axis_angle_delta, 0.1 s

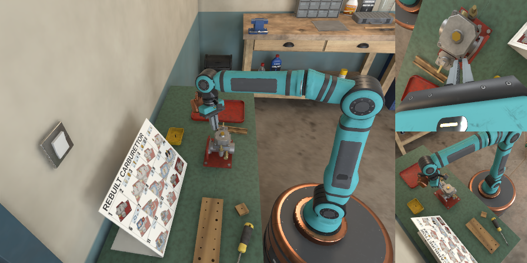R 642 44 136, -19 10 -98, 48 88 0, 8. Camera 338 846 871, 33 -67 -66, -91 -41 -4

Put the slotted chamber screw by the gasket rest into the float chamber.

position: 0.0 0.0 -0.5; rotation: -0.48 -0.87 0.00 1.1; gripper: 0.7
